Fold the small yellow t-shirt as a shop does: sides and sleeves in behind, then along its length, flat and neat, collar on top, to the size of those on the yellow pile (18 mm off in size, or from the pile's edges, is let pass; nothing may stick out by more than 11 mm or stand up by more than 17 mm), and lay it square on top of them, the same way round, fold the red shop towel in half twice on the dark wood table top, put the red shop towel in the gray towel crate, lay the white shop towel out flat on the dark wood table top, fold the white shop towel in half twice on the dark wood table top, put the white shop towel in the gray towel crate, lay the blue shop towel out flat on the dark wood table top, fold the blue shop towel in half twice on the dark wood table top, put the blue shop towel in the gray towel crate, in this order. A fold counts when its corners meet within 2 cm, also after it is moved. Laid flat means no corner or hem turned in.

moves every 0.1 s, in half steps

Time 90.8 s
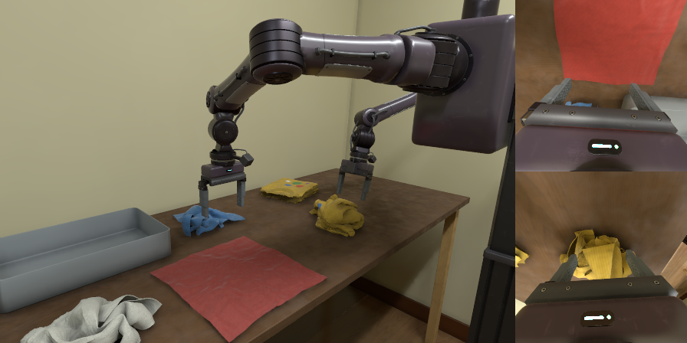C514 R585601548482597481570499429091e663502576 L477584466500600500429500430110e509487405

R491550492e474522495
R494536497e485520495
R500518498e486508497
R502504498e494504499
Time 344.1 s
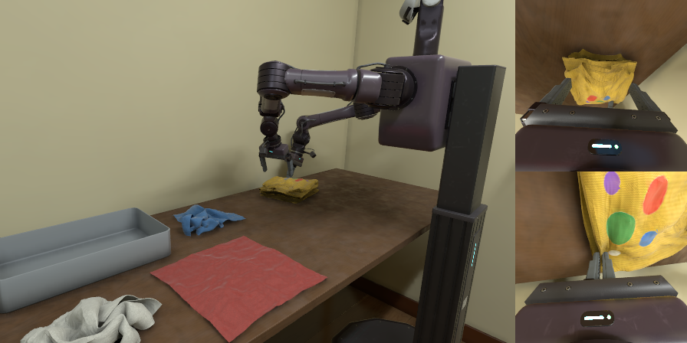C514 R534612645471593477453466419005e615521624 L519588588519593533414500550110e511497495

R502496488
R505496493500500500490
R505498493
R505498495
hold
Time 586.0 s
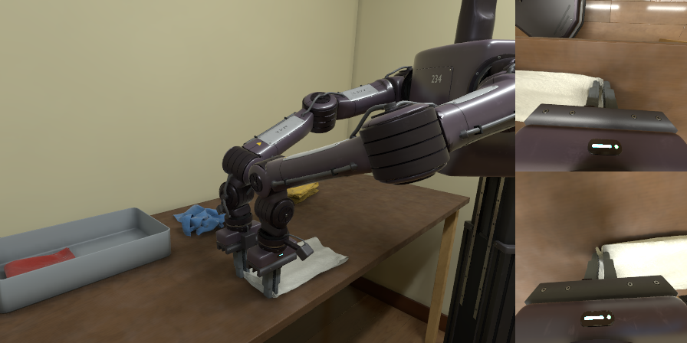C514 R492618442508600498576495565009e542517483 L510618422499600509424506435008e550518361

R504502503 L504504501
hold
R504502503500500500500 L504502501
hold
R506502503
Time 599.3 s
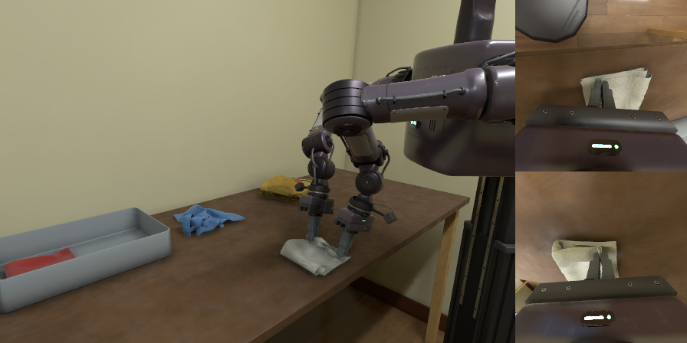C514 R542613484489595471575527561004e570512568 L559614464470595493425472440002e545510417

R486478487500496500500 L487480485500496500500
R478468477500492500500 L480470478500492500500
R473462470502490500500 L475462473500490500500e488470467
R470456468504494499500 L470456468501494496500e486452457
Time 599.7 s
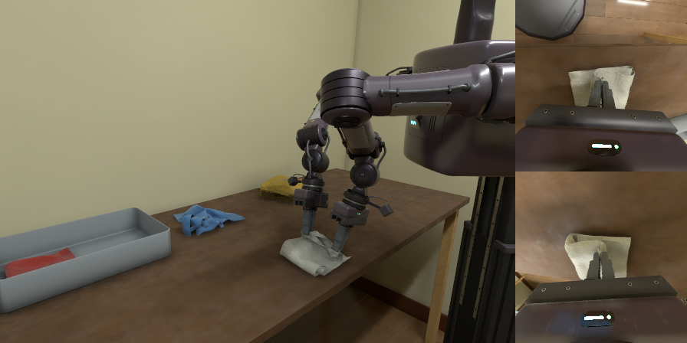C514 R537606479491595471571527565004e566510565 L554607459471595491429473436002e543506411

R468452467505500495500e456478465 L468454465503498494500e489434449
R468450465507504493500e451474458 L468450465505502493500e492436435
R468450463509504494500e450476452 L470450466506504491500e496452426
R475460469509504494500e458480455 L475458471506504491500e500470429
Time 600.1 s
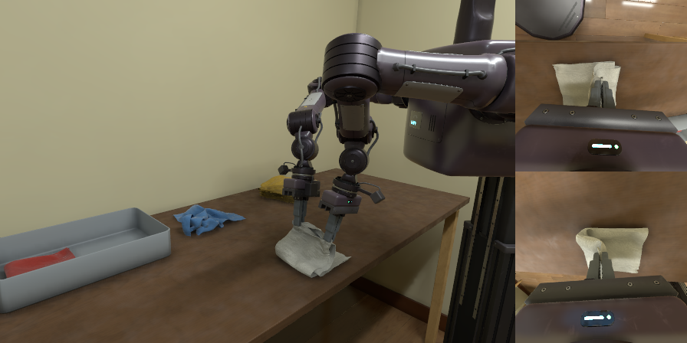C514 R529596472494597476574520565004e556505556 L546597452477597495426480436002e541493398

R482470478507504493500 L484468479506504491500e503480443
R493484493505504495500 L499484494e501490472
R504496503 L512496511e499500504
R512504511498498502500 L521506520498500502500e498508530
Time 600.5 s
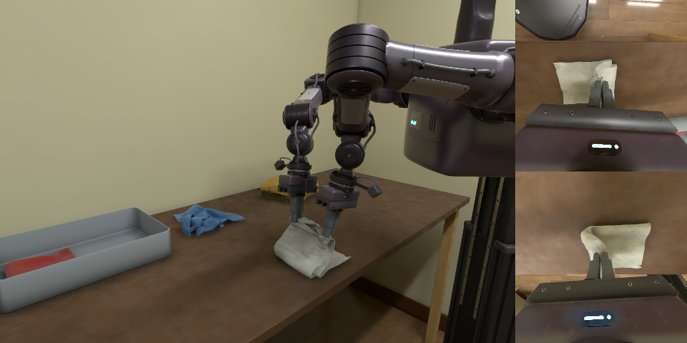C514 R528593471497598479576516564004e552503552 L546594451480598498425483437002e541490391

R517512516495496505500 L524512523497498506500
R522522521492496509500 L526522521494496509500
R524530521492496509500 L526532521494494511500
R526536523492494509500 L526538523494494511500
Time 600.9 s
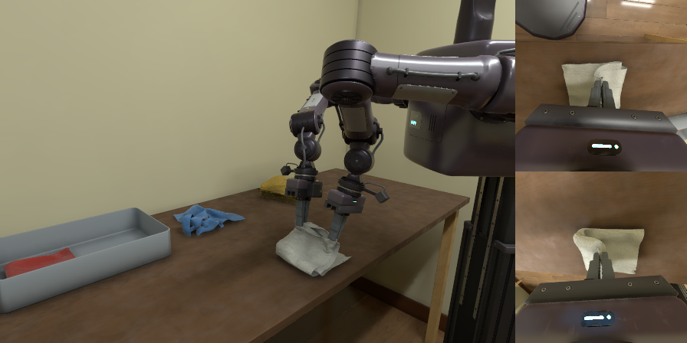C514 R532599475493596474572523565004e558506559 L551600457474596493428476435002e541495404

R526536523493494507500 L524538521494496509500
R524534521495498505500 L524534521
R521532518 L525532519500500502500e510534532
R521530516 L523532517e508536524
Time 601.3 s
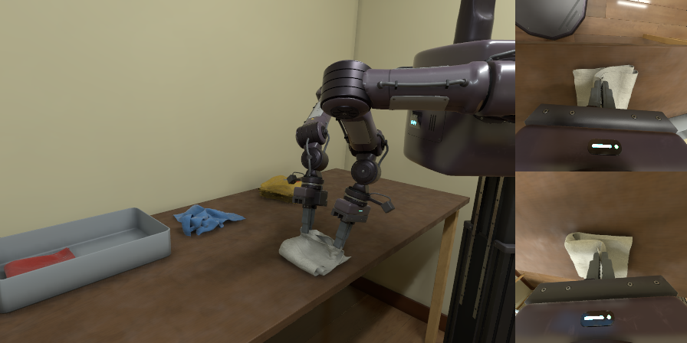C514 R537607480490595471570527565004e565509565 L556608462471595490430472435002e543502415

R519528516 L521528516
R517524516 L521524516
R517522516 L519522516
R512516511 L514516511
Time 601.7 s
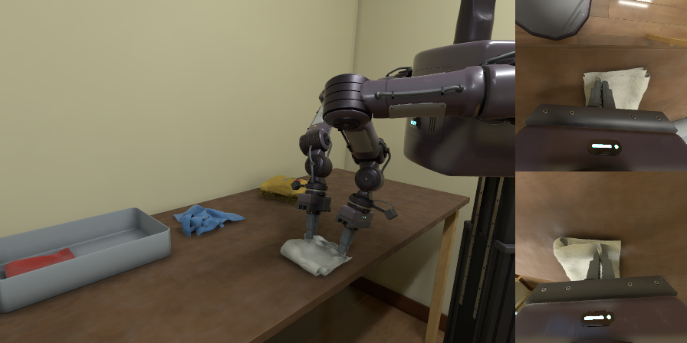C514 R541612484490595471570527565004e569511567 L560613466471595490430472435002e546508421

R509510506 L511510506e504520503
Le501516496
R502500500
hold
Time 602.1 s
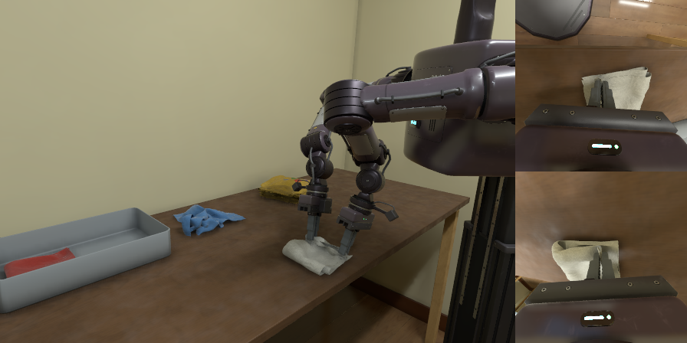C514 R542613485490595471570527565004e570512568 L561614466471595491430472435002e546511421

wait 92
R502500498500500500504 L502500498500500500510
L502500498500500500506
R500498498500500500508 L502498498500500500510
R500496498
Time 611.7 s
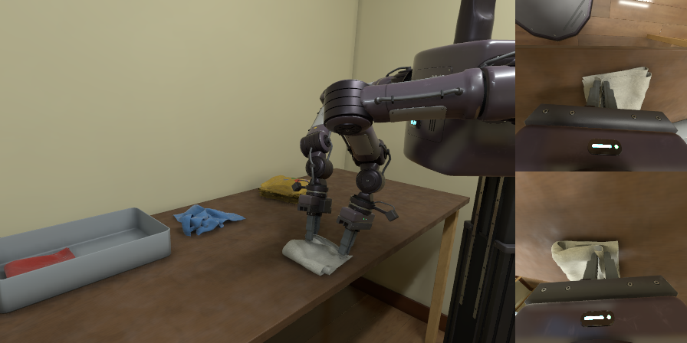C514 R541613485490595470571527565012e570512568 L561614466471595491429472435006e546511421

R502496498500500500506 L500496498500500500511
R502494498 L500494498
R502494498500500500504 L502494498500500500505
R504494499 L504494499
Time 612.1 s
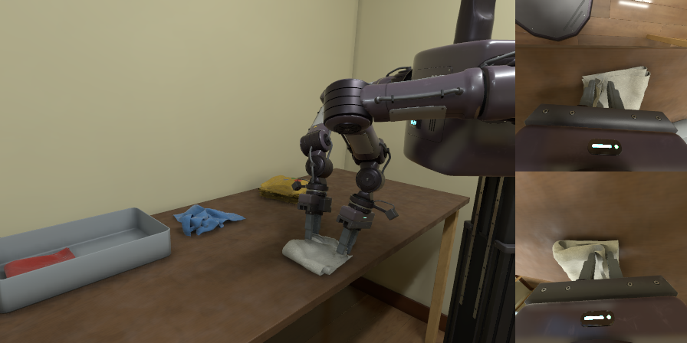C514 R541612485491595470571527565022e570511568 L561613466471595490429472435022e546510421

R506492501 L504494501
L504494503e501512496
L504496501e500528488
Le499534482
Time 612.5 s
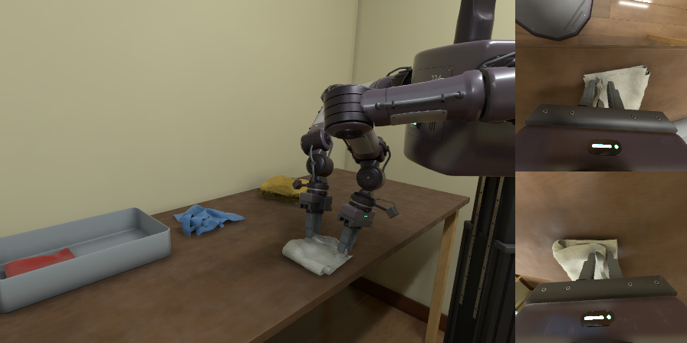C514 R542611485491595470571527565022e571511568 L561613467471595490429472435022e546513420

R504498499500498500503 L502498498
R507494503 L507496503
R513494509 L512494511
R516494513 L518494514
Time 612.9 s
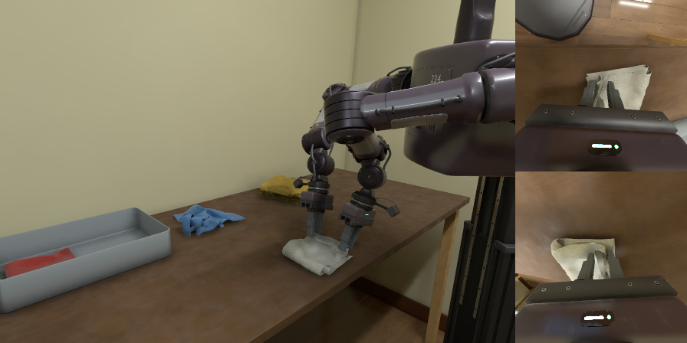C514 R543611487491595470570527566025e572511569 L563612468471595490429472435022e547515420

R516492513502502498500 L516492511502500500504
R511486508505502497500 L511486506505504497500
R504474503507504493505 L508476502506506491508e486472479
R500460500510504490500 L507462497509508487500e479448470
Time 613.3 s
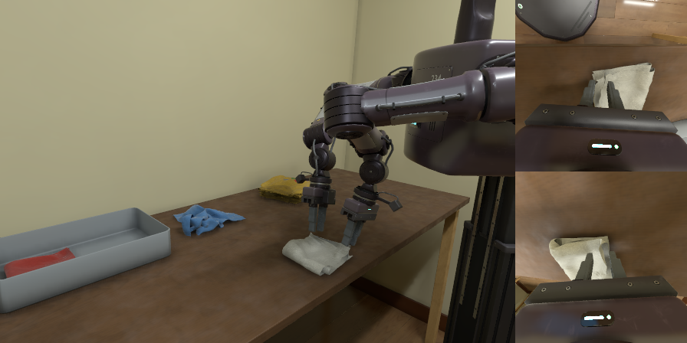C514 R545606489494596474573522565030e573509570 L565608470475597495426478436029e546513419

R500460502510504490500 L505460497508510489500e483452470
L505476497e491476482
R502494500 Le497492495
hold
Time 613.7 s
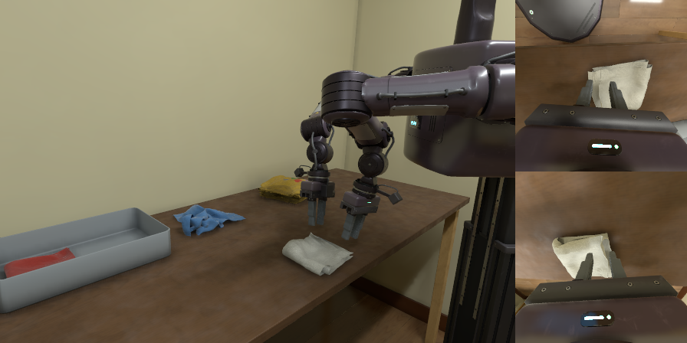C514 R545603489497597477574517565030e571507569 L565604470479598498423482438030e544506416

L502500500
R501498496
hold
hold
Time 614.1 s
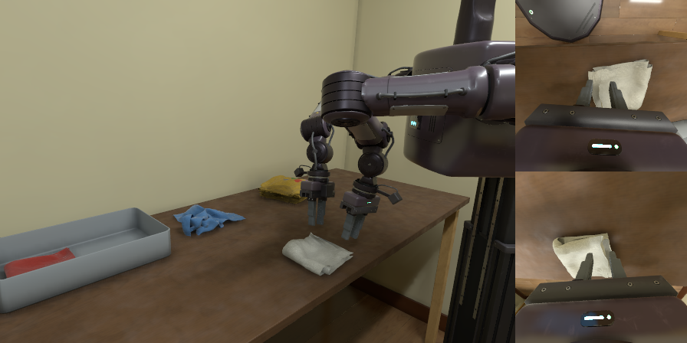C514 R545603489497597477574517565030e571507569 L565604470479598498423482438030e544506416

hold
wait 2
R501500496e493494495 L503500496
R499500494 L503500494
R499498496500500500500
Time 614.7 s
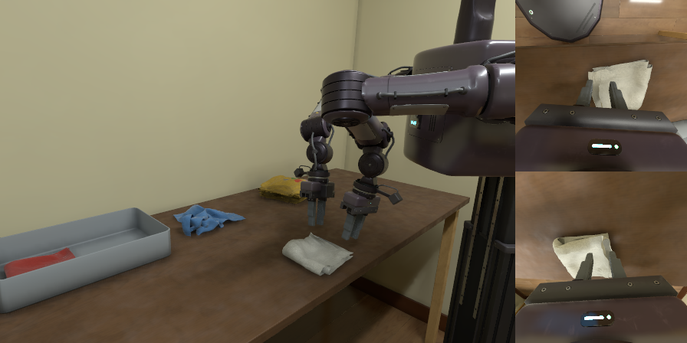C514 R544603488497597477574517565030e570506568 L565604469479598498423482438030e544506416

hold
hold
R507502493502498498500 L504504503506502499495
R512506488505496495500 L505510505514504501485
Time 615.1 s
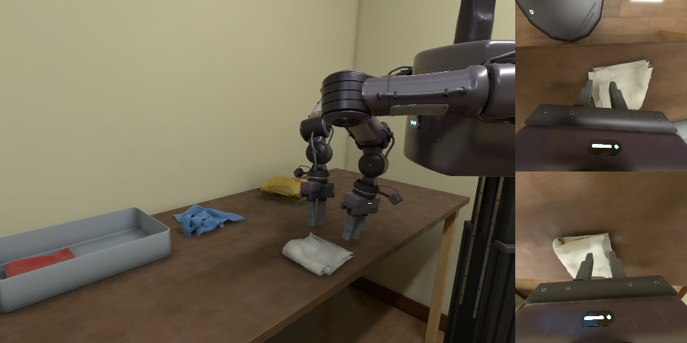C514 R544603488497597477574517565030e569506568 L566604470479598499423482438030e543506415

R516512483506494491500 L505518505520506502500
R519514477509494487497 L506522509524506501477
R523516478511492488500 L508520514528508501500
R522516480508492489500 L510520514528508503489
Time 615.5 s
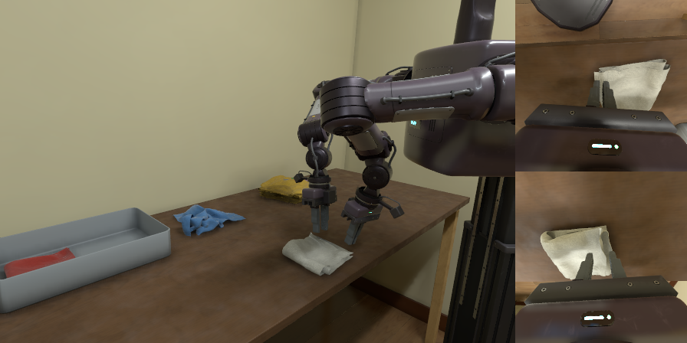C514 R548606484507598484572507570030e560508561 L567609472479596518420493440005e542510406

R518512483506494491500 L508516510522506502500
R514508489505496493500 L507510507516504501500
R507504493
R505500497
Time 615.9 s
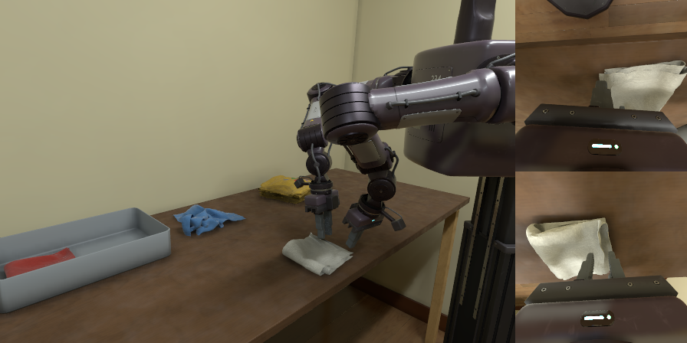C514 R551608482513598488569500572027e556510556 L567612474478593530418499442000e541512400

hold
hold
hold
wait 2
R500498498
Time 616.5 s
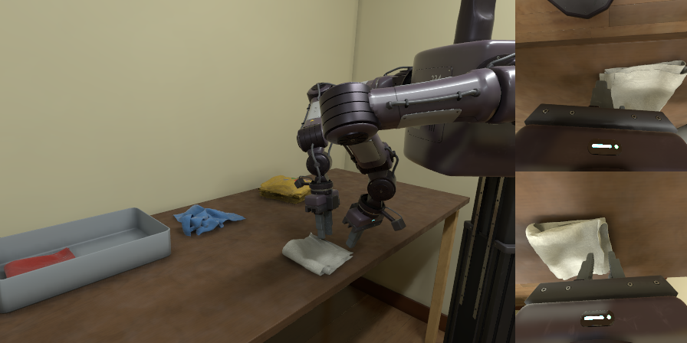C514 R551608482512598488569500572027e556510556 L568611474478593530418499442000e541512400

hold
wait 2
R506504491498498502500 L502510498
R511510486495498505500 L500522498
R513514484495498507500 L500526498
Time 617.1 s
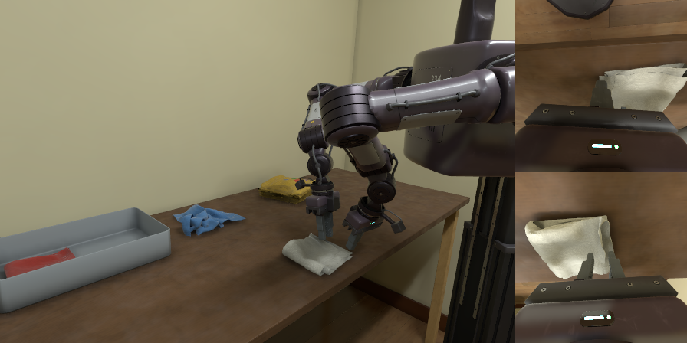C514 R552609480511598486569503573027e556511556 L568614474478593530418499442000e542514400

R511512486495498505500 L498524498e500508500
R506506491495498503500
R503500496498500502500 L500504498
R502498498 L502500498
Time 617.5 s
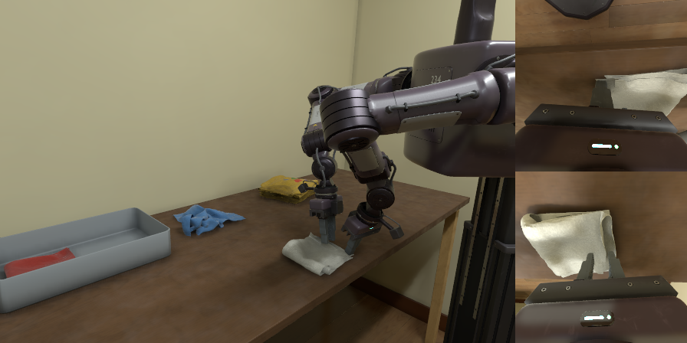C514 R553611478509598483568507573027e557512557 L567617474478593530418499442000e542515400

hold
hold
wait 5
R502508498
R502516498
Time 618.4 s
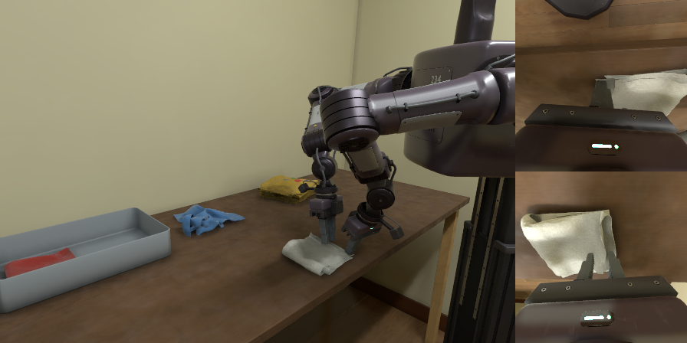C514 R553612478508598483568507573027e557513557 L567617474478593530418499442000e542515400

R502518498
R502514498
R502508498
hold
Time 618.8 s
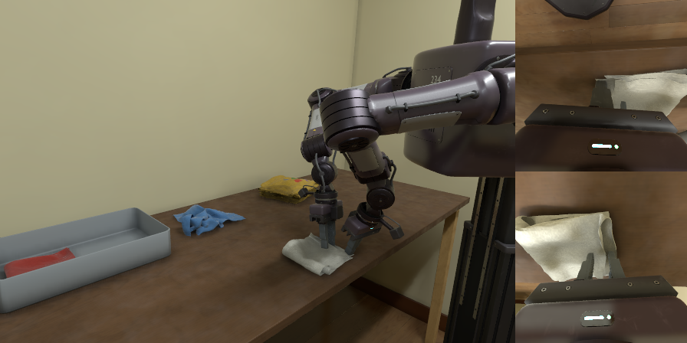C514 R553615478509598483568507573027e557515556 L567617474478593530418499442000e542515400

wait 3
R500498498500500500497
hold
hold
R502498498500500500487
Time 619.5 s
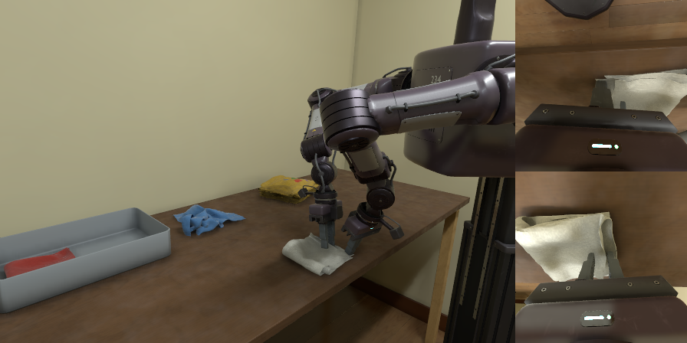C514 R553615478509598483568507573024e557514556 L567617474478593530418499442000e542515400

hold
hold
R502500498500500500494
hold
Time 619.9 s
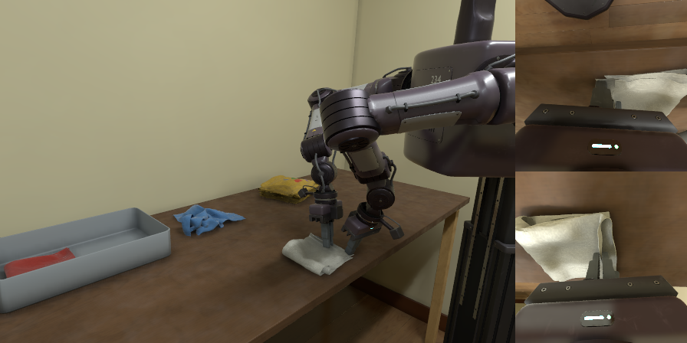C514 R553615478509598483568507573005e557514556 L567617474478593530418499442000e542515400

hold
R502498498502500500495
hold
hold
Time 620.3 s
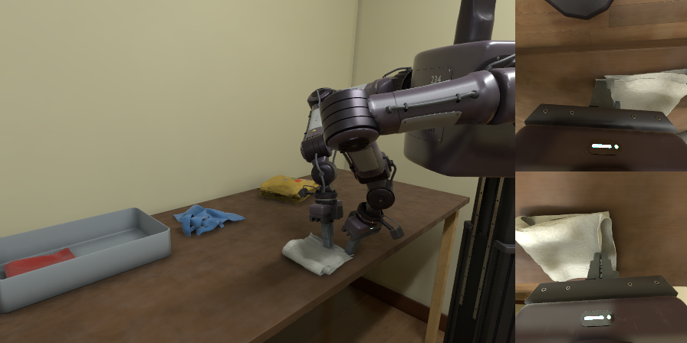C514 R553615478509598483568506573002e557515556 L567617474478593530418499442000e542515400

hold
hold
hold
R500498498
R500496498
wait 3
L502502498502500500500
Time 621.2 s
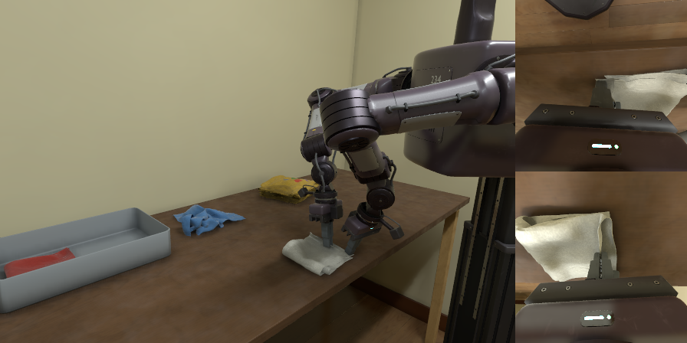C514 R553615478509598483568506573002e557514556 L567617474478593530418499442000e542515400

L502504498
R502498498
hold
hold
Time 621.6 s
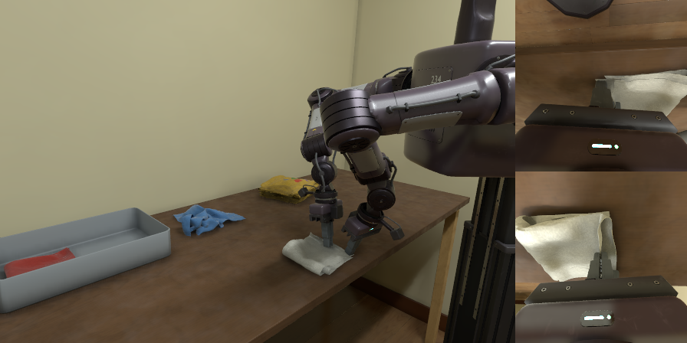C514 R553615478509598483568506573002e557514556 L567617474478593531418500442000e542515400

R502496498498498502500
R502492500497498504500
R502490500495498505500
R502490500495496505500
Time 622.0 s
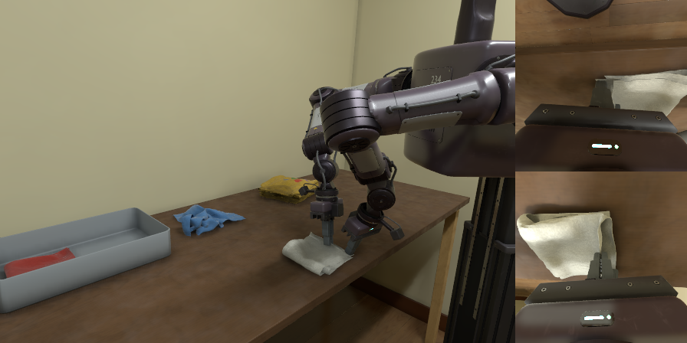C514 R553613479506598481566510574002e559514558 L567617474478593531418500442000e542515400

R504492503495496505500
R504494503495496507500
R506496503495494507500
R507496505495494505500
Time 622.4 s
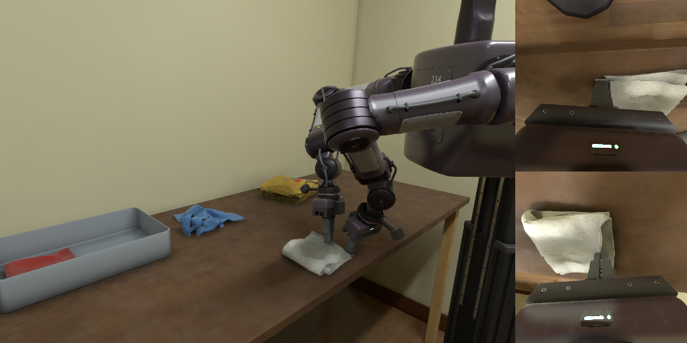C514 R554612480503597477563516576002e562513562 L567617474478593531418500442000e542515400

R507498507495496503500
R507498507495496505500
R507498505
R506498503497498504500e507492505
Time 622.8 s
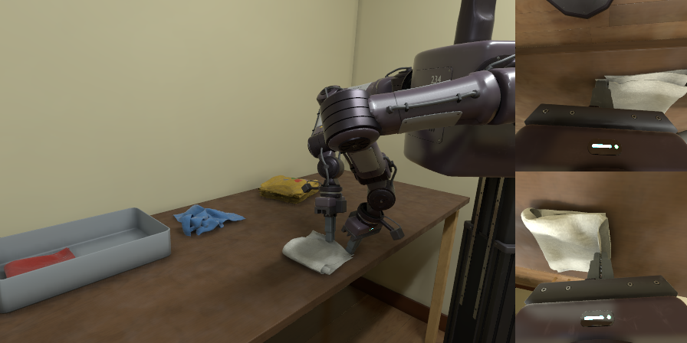C514 R555612481501597474561520577002e566513565 L567617474478593531418500442000e542515400

R504500501e502494500
R502500500
hold
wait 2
R502498500
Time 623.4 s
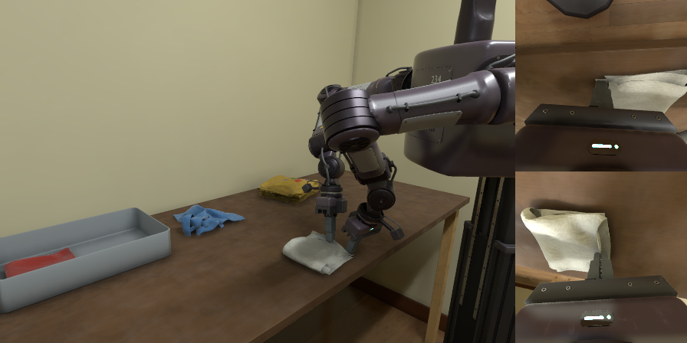C514 R555612482500596474560521577002e567512566 L567617474478593531418500442000e542515400

R506500503
R507500503
R506500503
hold
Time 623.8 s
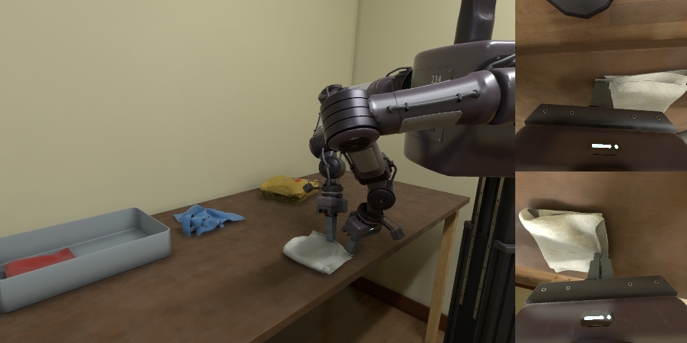C514 R556612483500596474560521577002e568512566 L567617474478593531418500442000e542515400

hold
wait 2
L504498499
L506490499500502498510
R502498498 L509482498500502498507
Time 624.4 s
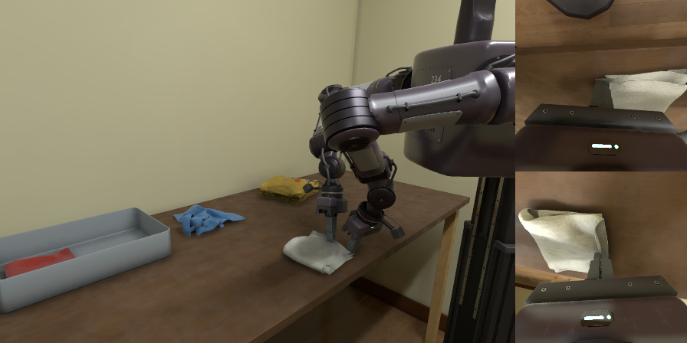C514 R556613483500596474560521577002e568512566 L568616474479593531418500443000e542515399

L509474496500500500515
L507472493
L502472492502500500517
L500478492
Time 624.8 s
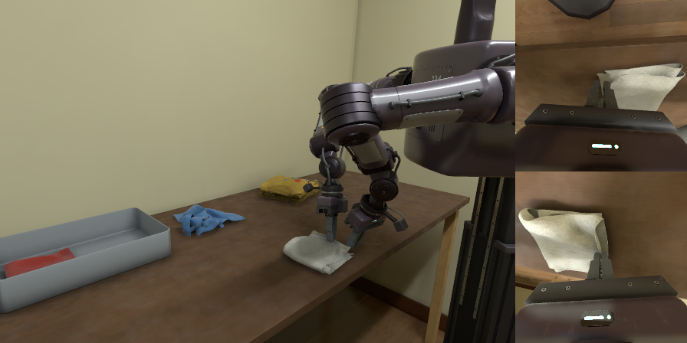C514 R556612483500596474560521577002e568512567 L568610473479593531418501443015e541512398

L501484494500500500500e498482500
L501492496e500490502
hold
hold
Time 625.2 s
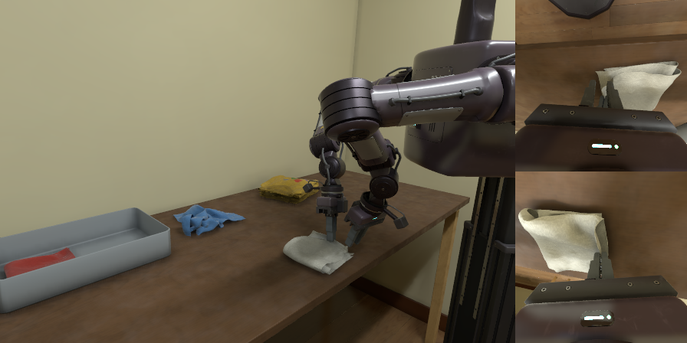C514 R556612483500596474560521577002e568512567 L568609472479593531418501443020e541510397

R502498498
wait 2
L503490496500500500497
L503484496500500500490
L498484491498498500500
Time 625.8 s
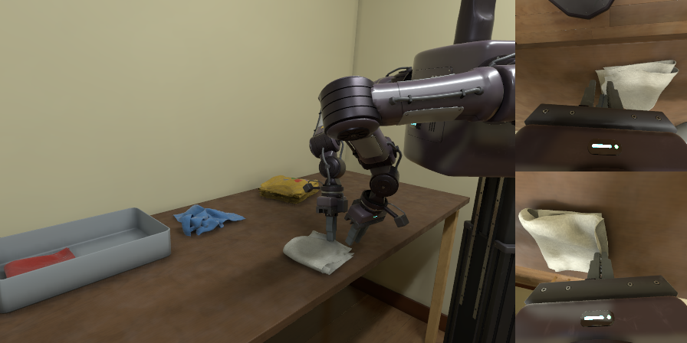C514 R556612483500596474560521577002e568512567 L568607472479593531418501443020e541510397

L492486486498496500480
L478492475496492497500
L468498467495490495500
L472506474494492497500
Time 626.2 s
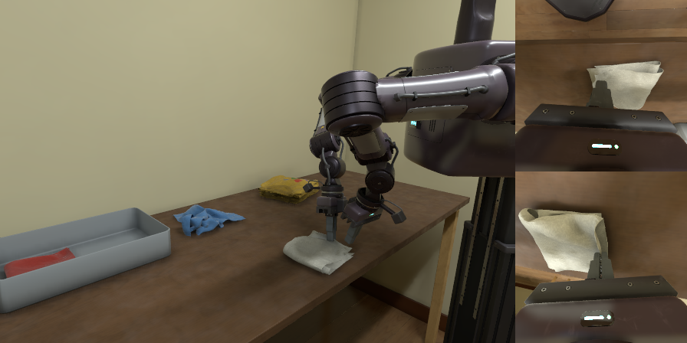C514 R556612483500596474560521577002e568512567 L564606467480594527421501439000e541507392

L486514487
L493528495e501512496
L496538497e502516500
L498538498e502518502
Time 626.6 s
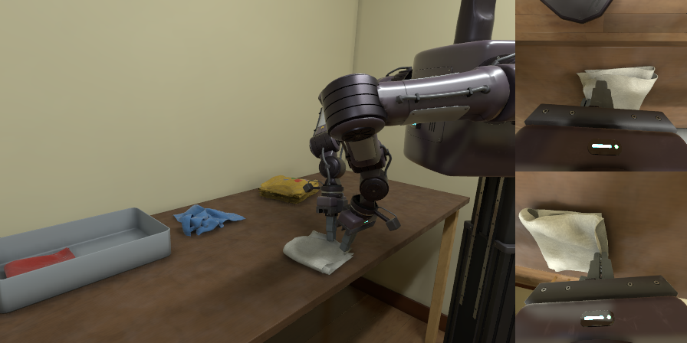C514 R556612483500596474560521577002e568511567 L561612466479594526422500437000e541510391

L500532498e502516502
L500518498
hold
hold
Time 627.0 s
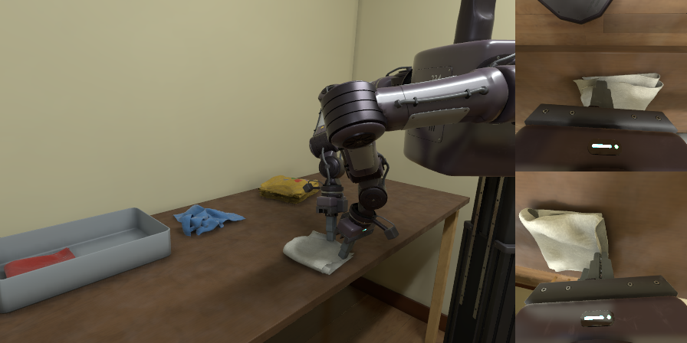C514 R556612483500596474560521577002e568511567 L561616466480594526422500437000e541512392

hold
L500502500
L500504502
L502506502
L502506502
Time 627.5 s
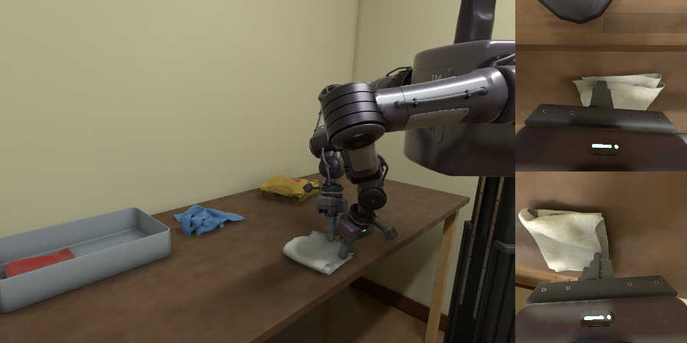C514 R556612483500596474560521577002e568511567 L560617466479594526422500437000e541513392

hold
L502502500
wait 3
R500500498500500500510
R501498496500500500513
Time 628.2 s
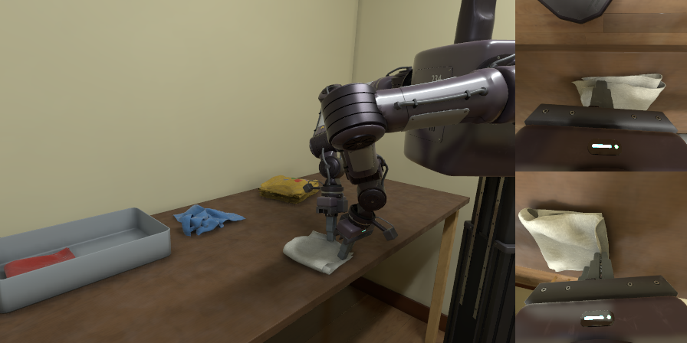C514 R556613483500596474560521577002e568511566 L560617467479594526422500437000e541513392

R501498496
hold
hold
hold
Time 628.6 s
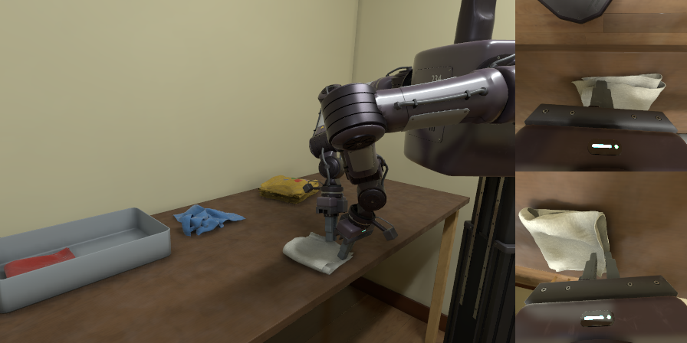C514 R556612482500596474560521577015e568511566 L560617467479594526422500437000e541513392

hold
R502498500500500500503
R503492505
R506486511502500500503
